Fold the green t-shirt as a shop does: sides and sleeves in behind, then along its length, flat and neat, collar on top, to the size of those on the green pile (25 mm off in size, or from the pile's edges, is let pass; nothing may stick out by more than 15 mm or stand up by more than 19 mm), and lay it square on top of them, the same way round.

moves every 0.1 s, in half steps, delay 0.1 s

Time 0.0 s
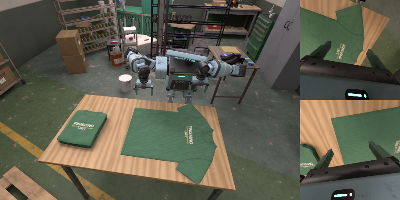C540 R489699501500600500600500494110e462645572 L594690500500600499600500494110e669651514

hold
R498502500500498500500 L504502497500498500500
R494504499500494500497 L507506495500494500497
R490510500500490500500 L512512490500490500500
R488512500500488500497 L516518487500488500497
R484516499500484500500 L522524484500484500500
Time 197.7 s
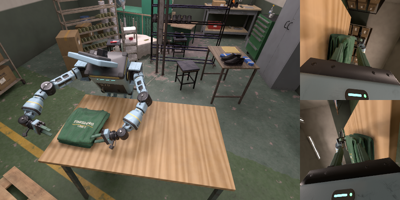C540 R321735434591524467475597500043e286701525 L401735421403524496476403509043e493698486

R475474521479494518505 L528474511476506490506
R480474522479492518500 L527474513474508490500
R482476522479490518503 L525476516474510488503
R482478524477490516500 L524478518474510488500
R484478525477490516504 L522478520474510490504
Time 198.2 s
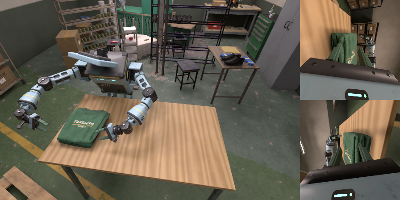C540 R314728440589533467460589479051e280694532 L409728425405532495468411532052e502689489

R486480525478488516500 L522480520474512490500
R488480524478488516504 L520482521474514490503
R488482524477488516500 L518484521474514490500
R490484526477486516503 L518482521474512492504
R492484526478486516500 L516482522474514492500
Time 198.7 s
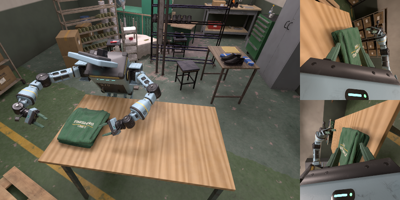C540 R310722446586539469450575456059e275690540 L415722430408539496466426557059e510683493

R492484526478486514504 L516484522474514492504
R492484526478484514500 L514486522474514492500e517480513
R492486524478484514504 L514486522474516492504e517480515
R496486523478484514500 L512486524476516492500e514486512
R496486525478484514504e490488522 L512486522477516494504e514488512
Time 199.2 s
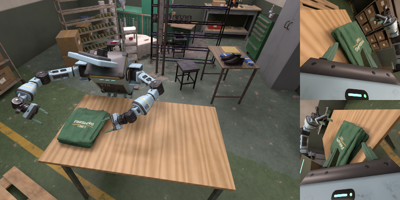C540 R308718453585545472449555434071e271687546 L419718436411545497470446578071e515678497

R499486527478484514500e491488520 L510486523477516494500
R496488525480484512504e493490519 L509488525477518494504
R498490525480482512500 L509488525477518494500
R498488525478482512504 L509488525477518494503
R500488524480482512500 L508490523477518494500
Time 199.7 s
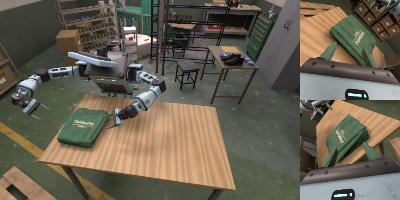C540 R307714460583550475455533417079e269685551 L422714443414550500481467592079e519675501

R500490524480482512503 L506490523477518494504
R502490524480482512500 L507490525477518496500
R502490524480482512503 L504490524477518496503
R502490520481482509500 L504490522481518495500
R501492516485484507500 L503492518485516497500
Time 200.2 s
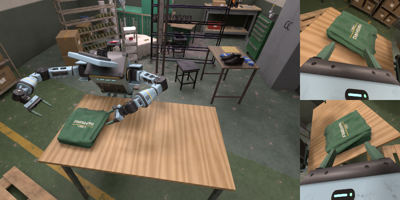C540 R308712466581555479466513407089e267684556 L424712449416555502495487599089e523674504

R500496512489490506500 L502496512487510498500
R502498510492494503500 L501496508491508497500
R501498506496496501500 L501496506496504499500
hold
hold
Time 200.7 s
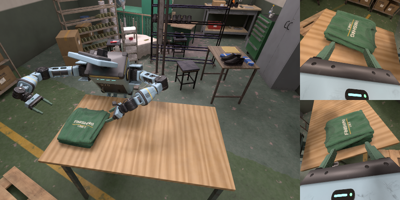C540 R308710470580557481477500403089e266684558 L424710453418557505506500600089e524673505

hold
B497499500
B490497500
B479493499
B467489499
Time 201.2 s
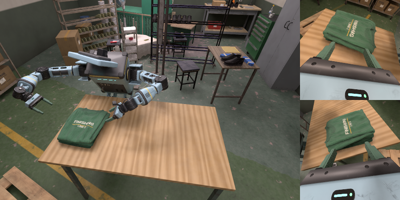C540 R307710472580557481477501403089e266684560 L424711455418557505506500600089e523673507

B457486498
B450484498
B444482498
B441481498
B440481498
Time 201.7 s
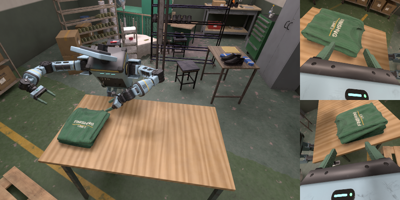C540 R301710501580557481476501403089e261684586 L418710483418557505506500600089e518673531

B440481498
B443482498
B448483498
B455485499
B464488499
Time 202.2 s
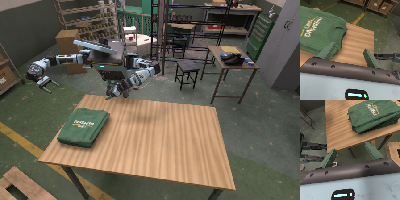C540 R295710535580557480475500403089e255684620 L411710516418557506507500600089e512673563

B474492499
B484496499
hold
hold
hold
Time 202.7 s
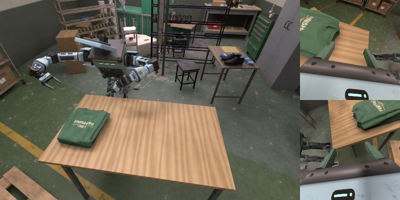C540 R293710545580557479475500403089e253684634 L409710526418557506507500600089e510673576

hold
hold
hold
hold
R502502498502502500500 L500502500502498500500
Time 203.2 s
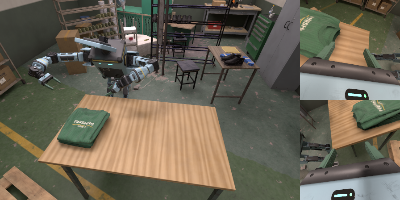C540 R293710545580557480475500403089e253684634 L409710526418557506507500600089e510673576

R504504497504504497500 L498502500504494501500
R503504495506506497500 L498504500506490501500
R505506493508508497497 L498508500506488501497
R507508493509510494500 L498508500509484503500
R508510490509512494500 L496510501513482504500
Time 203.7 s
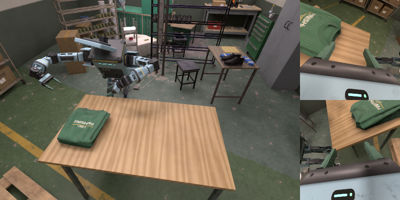C540 R294711544580556478470506405086e253685633 L409711526417556502499495600086e510673577

R508512488511514494500 L494510501513478504500
R510514488515516491497 L494512501515476503500
R512514488515518491500 L494514501517474505500
R514514485515518491500 L494516503518474507497
R512514486516518489500 L494514503516472507500
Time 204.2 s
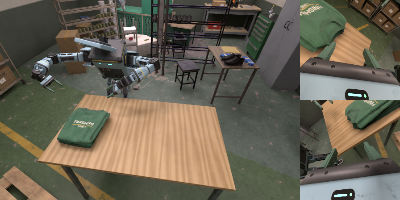C540 R297715540580553473457520412083e253686633 L407715526416553491478480595085e512672578

R512514486516518489495 L494514501518472507500
R512514486514518489500 L494516501518474507500
R514516485514518489500 L494516501516474507497e503496504
R512516486516516489500 L494514501516474509500
R512514486516516489496 L494514503518474509500
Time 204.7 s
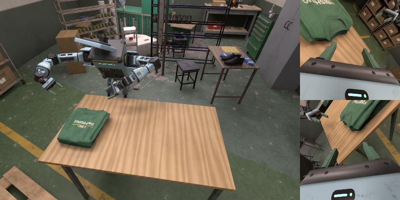C540 R300718537581549467447536423078e254687633 L406719526416550479458465584080e513671580

R512514486514518487500 L492514501516474509500
R514516487514518487500 L492514501516474511497
R512516486516516487500 L494516503516474511500
R514514485516516487496 L494516501516472511500
R514514485514516487500 L494516501514474512500
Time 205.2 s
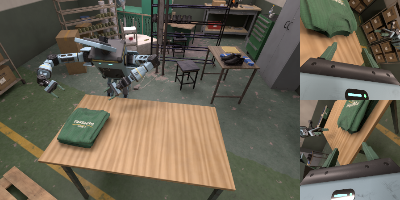C540 R304723532581544461441555441069e254689631 L404723527418545464443446562077e510665580

R512516486514516487500 L494514501514474512497
R512516486516516487500 L494516501515474514500e486498488
R512514486516516487496 L494516501515474514500e492512487
R513514483514516487500 L494516503515474514500e496524487
R514516485514516485500 L494514503513474514496e498530486
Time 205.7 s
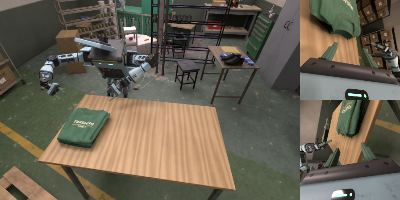C540 R308727528579541455441569459066e254690630 L402727527423541450439431538074e506663577

R514516485516516485500e503500491 L494516501513474516500e503540485
R512516486516516485496e504498491 L492514501513476516500e501546486
R511514484514516485500 L492514501513476516500e501548486
R512516486514516485500 L494516501511474518497e499552484
R514514485514514485500 L494516503511474518500e491552483
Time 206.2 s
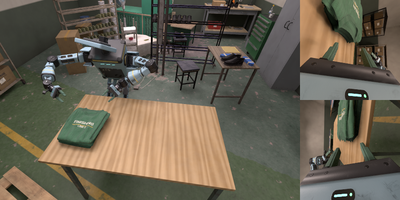C540 R311732524577536448447582478062e255691627 L400731528431537438444418514067e506674573

R514516485513514483496 L494516503511476518500e489540484
R514518485515516483500 L492516501509476519500
R511514484515516483500 L490514502507476519497
R512516486513514483500 L492516503510476521500
R514516485513514483495 L494516501510476521500
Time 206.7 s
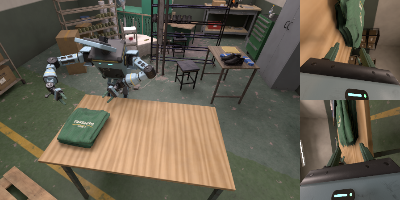C540 R315736520575532442459591497058e256694624 L398736528441532426459409493064e502686568

R514514485513514483500 L494514501507476519500
R512514486511512484500 L494514501507478519500
R510514488510510486500 L494514501505480517500
R508512488510510488500 L494512501504482513497
R508508490508508488500 L496508501504486511500
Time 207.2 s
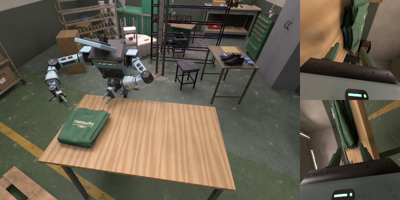C540 R318740516572528437474596512053e258698622 L397740529452528417479404480064e496697564

R507506493506508491497 L496506501502490512500e482512493
R503506495505506493497 L498506500501492508500
R503504495 L498504500501494504500
R502502498502502498500 L500502500500496502500
L500502500
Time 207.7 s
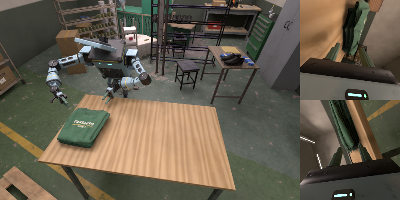C540 R320742515571526434481597518050e259700620 L396741529457526414488403477061e491701562

R500500500500500500500
hold
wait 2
R504498499500498500500 L490500500
R507498495500494500497 L479500498500500500495
R512496490500490502500 L467502498500498500500
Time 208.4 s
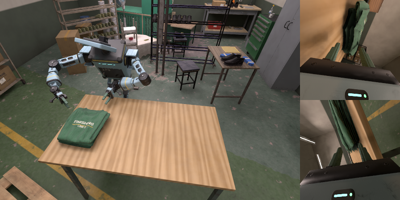C540 R320741514571526434481597518050e259700620 L395741529457526413488403477061e490701562

R518494487500488502500 L455502496500498500494
R522492486500486502500 L444502496498498500495
R525494483502484502496 L438504495498498502494e432512484
R525492481502484502500 L434504496500496502495e428506484
R525492481500484502500 L434502494500496500494
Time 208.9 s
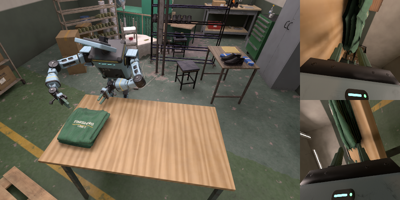C540 R325740511578528444478596516043e263698612 L382742528459525412489403477047e476705558

R525492481500484502500 L434502496
R527492481500484502496 L434502496498498500495
R527492481500482502500 L436504495
R525492483500482502500 L436504495500498500496e433506502
R522492484500486502500 L442502496500496500500e438500503
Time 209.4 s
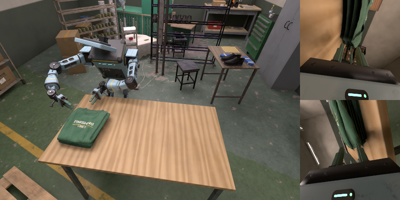C540 R332738506585530457473596513039e271697602 L364743526461525411490403477036e457708556

R520494486502488500500 L451500497
R514496489500490500500 L463502498
R511498492500494502497 L475502498
L488500500
hold
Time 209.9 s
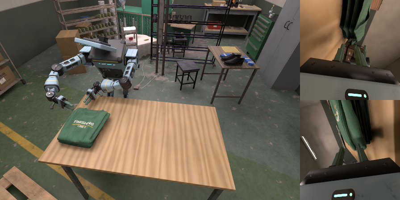C540 R337736502589531467471595511036e278697594 L352744525463525410491403477032e445709558

hold
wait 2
R504502497
R507504495
R511506492
R514506489
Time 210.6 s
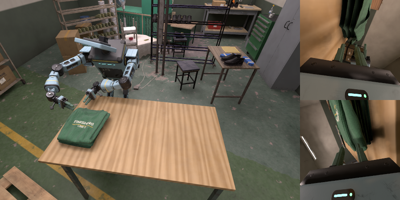C540 R338737502589531467471595511036e279697594 L351743525463525410491403477032e444710558

R518506489
R522506488500500498500
R522504488
R525502490
R525500491
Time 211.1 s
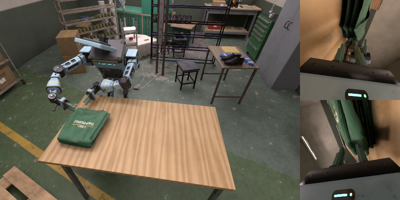C540 R343738499589530467472595511036e283699590 L352743525463525410491403477032e444709558

R525500491
R523500492
R519500493
R515500495
R512500498
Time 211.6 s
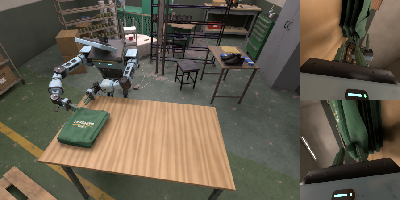C540 R350738496589530467472595511035e287700588 L352743525463525410491403477032e444709558

hold
hold
hold
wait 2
R502500500500500500497
Re504492497
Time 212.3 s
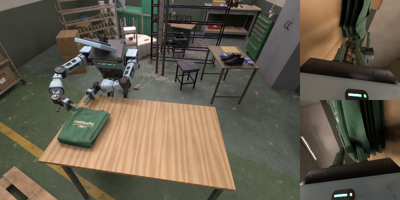C540 R351738496589530467472595511036e287700588 L352743525463525410491403477032e444709558

R502498500500500500497
R502498498
R504500497500500502497
hold
R504498499500500500497
